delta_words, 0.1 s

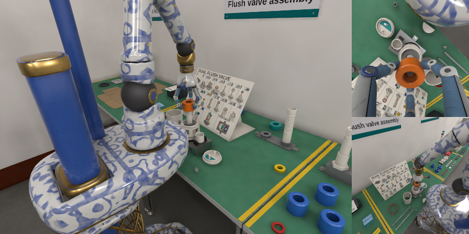R 27 384 872, -1 100 -3, -71 1 70, 50, tips 0 -33 146, 28 16 146, -30 17 146. Base. Camera 593, -4 45 89, 100 8 0

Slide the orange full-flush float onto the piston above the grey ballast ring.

R down 7 tipaway 0 close 15t500516494i480487492m519488492
